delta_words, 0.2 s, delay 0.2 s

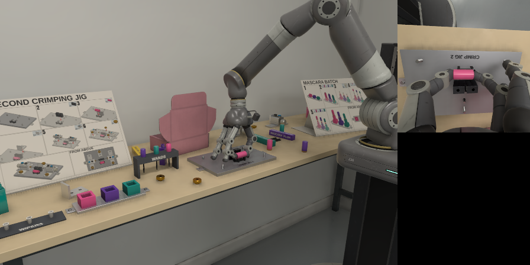R 159 392 1128, 5 98 -20, -83 -7 -55, 37, tips 0 -33 175, 30 94 176, 0 28 175, -30 103 174. Base. Camera 1283, 0 27 96, 100 0 0

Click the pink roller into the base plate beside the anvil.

R down 16 near 2 tipright 1 close 15t500542480i500500500m500441466r500504497 B500500500
